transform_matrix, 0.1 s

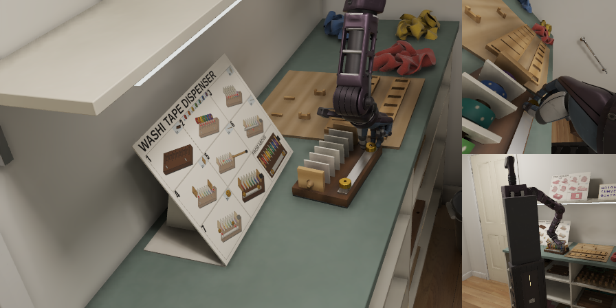R 99 -419 43, -6 3 -100, -90 -42 4, 9, tips 32 31 101, 20 55 105, 4 48 103, -9 35 47, -18 35 42. Base. Camera 847 486 785, -33 -78 -53, -87 47 -14
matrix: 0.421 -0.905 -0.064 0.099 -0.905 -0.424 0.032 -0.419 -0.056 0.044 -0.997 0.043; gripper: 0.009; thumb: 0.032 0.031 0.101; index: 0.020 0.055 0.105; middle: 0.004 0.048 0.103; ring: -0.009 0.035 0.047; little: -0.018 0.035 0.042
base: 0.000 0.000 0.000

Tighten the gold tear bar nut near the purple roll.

matrix: 0.420 -0.905 -0.062 0.102 -0.906 -0.423 0.029 -0.421 -0.052 0.044 -0.998 0.044; gripper: 0.000; thumb: 0.019 0.054 0.090; index: 0.017 0.037 0.098; middle: 0.005 0.045 0.100; little: -0.018 0.035 0.043
